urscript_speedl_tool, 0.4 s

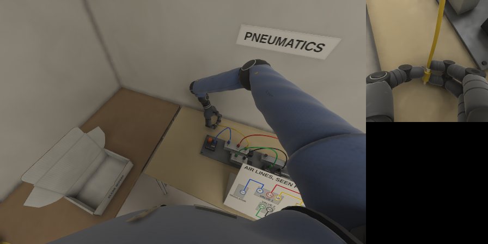R 259 908 646, 45 83 -32, -74 15 -66, 6, tips 0 -15 157, 15 12 159, -15 14 159. Base. Camera 922, 0 80 60, 100 0 0

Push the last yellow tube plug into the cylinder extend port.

speedl(in_tool([0.002, 0.000, -0.001, 0.00, 0.00, 0.00]), a=5)
rq_move(255)
set_thumb([0.000, -0.006, 0.005])
set_index([0.000, 0.004, 0.004])
set_middle([0.000, 0.005, 0.004])
set_base([0.000, 0.000, 0.000])
